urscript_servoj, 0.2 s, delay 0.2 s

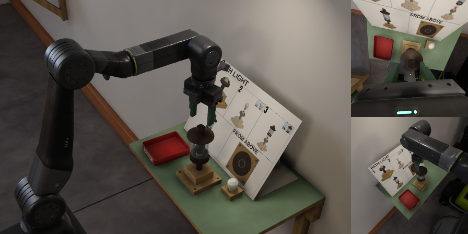R joints 3 26 63 0 90 164, 564 -94 256, 0 0 -100, 22 -98 0, 56. Torso joints 401. Camera -167 -991 1167, 45 64 -62, 82 -58 0
servoj([0.0584, 0.4609, 1.1048, 0.0033, 1.5724, 2.8650])
rq_move(125)
set_torso([0.401])

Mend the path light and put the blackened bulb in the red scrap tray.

servoj([0.0705, 0.4574, 1.1971, -0.0029, 1.4874, 2.8528])
